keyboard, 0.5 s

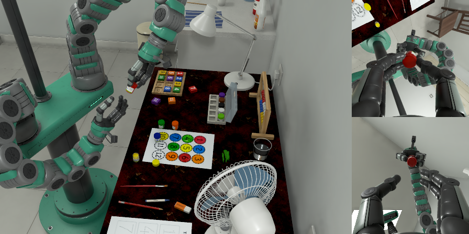R -209 716 890, 52 -80 29, 51 57 64, 40, tips 0 -29 145, 12 28 147, -12 28 147. L -144 649 905, -51 81 -30, -39 -52 -76, 21, tips 0 19 144, 12 -18 146, -12 -19 146. Camera 1826, 0 67 75, 100 0 0

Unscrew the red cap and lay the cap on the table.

L> a21 f7 w5 x15
